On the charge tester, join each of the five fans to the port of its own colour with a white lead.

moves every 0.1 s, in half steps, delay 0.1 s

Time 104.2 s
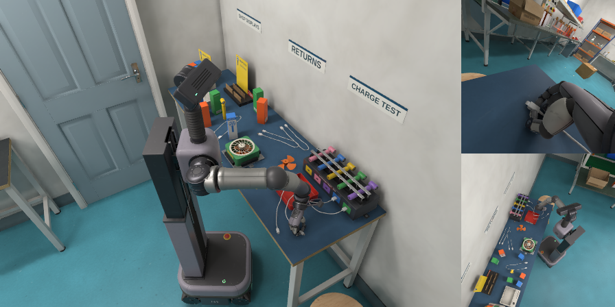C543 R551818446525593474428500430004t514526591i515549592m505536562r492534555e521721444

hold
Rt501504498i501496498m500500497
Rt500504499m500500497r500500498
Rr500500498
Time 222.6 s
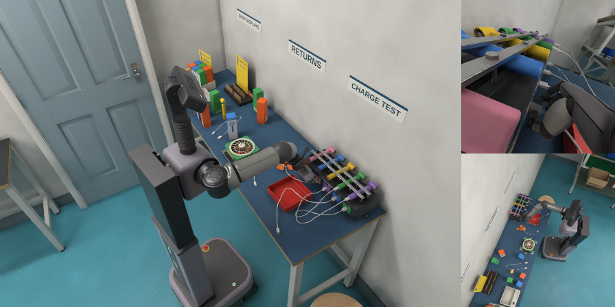C543 R580809515551584518533501406005t512527591i515551592m506538553r492536547e530722479

R513498511495498496500
R511498510504500500500
hold
R512498509508500502500
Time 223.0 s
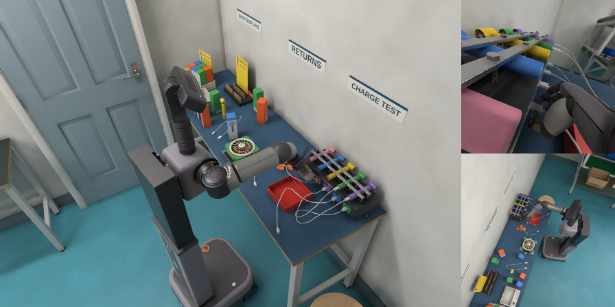C543 R580809515551584518533500406004t512528591i515552592m506538553r492536547e530723480

hold
hold
hold
R509498507496496498500t507521487i506477483
R506498503491494496500t503508497i502490496
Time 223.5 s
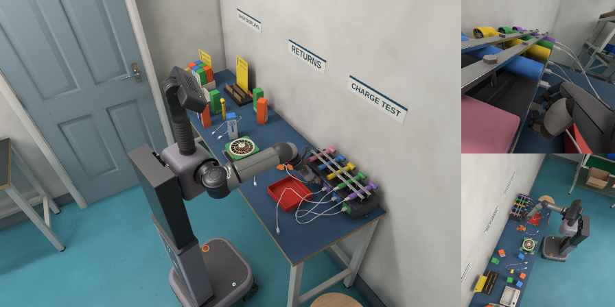C543 R580809515550584520533503406004t511528591i515552592m506538553r492536547e531722479

R505498501491494496500t500499500i500501500
R503498501492494498500t500498500i500502500
R502500499496496500500t500496500i499504500
R495496496498496504500t500496500i499505500
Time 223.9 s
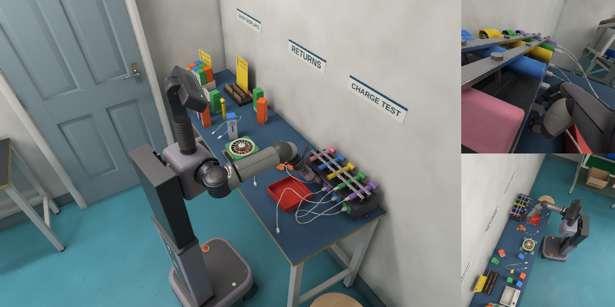C543 R581808515551584518536498407007t511526591i515553592m506538553r492536547e530722480

R489476493t501491500i499507499m500499504r500499504
R481452491500496500500t502494500m500500505
R459434482502492496500i500503499m500500505r500499504
R441428470507488491500m500500505r500499504
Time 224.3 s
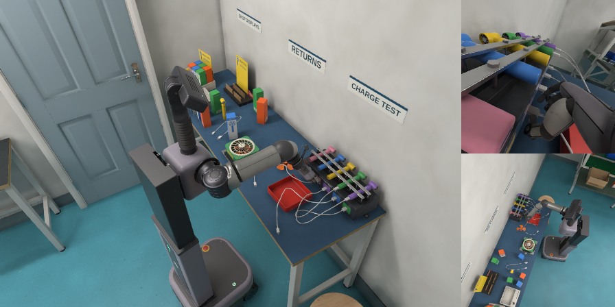C543 R579805514550585518538498407017t512519591i514560591m506538556r492535550e531719478

R431434466507486491500t501500500m500499504r500499504
R437448467508488493500m500499504r500499504
R457466479504492495500
hold
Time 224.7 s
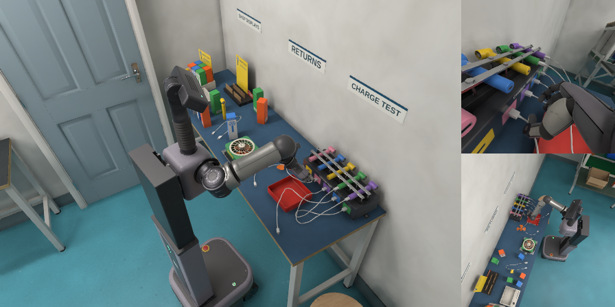C543 R569795510552582525544500410017t513519591i514560591m506537561r492534555e531707471

hold
hold
hold
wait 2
R486498488499514503500t500502499i500498499
